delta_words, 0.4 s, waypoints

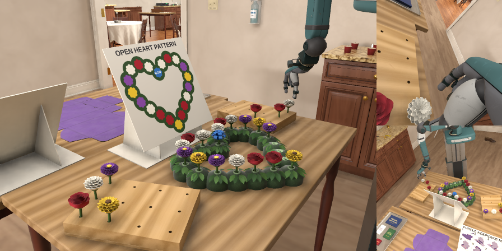R 421 382 1290, 0 100 0, -16 0 99, 42, tips 15 7 124, 15 86 125, 7 44 74. Camera 506, 0 38 93, 100 1 0

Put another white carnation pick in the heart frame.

R left 3 down 33 near 4 ccw 1 close 11t500507500i500490500m500500500
